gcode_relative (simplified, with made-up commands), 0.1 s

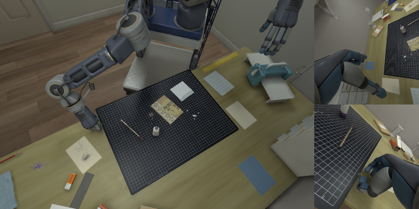R 818 -129 12, -14 15 -98, 72 70 0, 7, tips 15 25 90, 15 53 92, 5 36 63, -8 34 55. L 532 373 356, 0 0 -100, -100 0 0, 81, tips 13 10 103, 18 -89 104, 3 -89 105, -11 -90 102. Camera 1008 152 666, -47 -9 -88, -26 97 5

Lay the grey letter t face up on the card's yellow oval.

T1 G91 G1 X0.3 Y-0.1 Z-3.6 A0.0 B0.0 C0.0 S7.2
